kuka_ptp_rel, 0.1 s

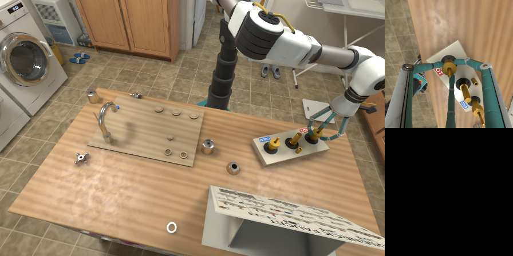R joints 86 23 -100 87 86 -78 144, 632 -56 79, 0 0 -100, 18 -98 0, 37, tips 0 -25 198, 26 7 199, -15 19 199. Torso joints 428. Base. Camera 699 -757 698, -47 36 -81, 55 83 5

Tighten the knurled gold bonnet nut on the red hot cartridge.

GRIP(41.0)
SET_thumb({thumb_x 0.0, thumb_y -2.6, thumb_z 0.1})
SET_index({index_x 2.0, index_y 1.6, index_z 0.0})
SET_middle({middle_x -3.4, middle_y 0.9, middle_z 0.2})
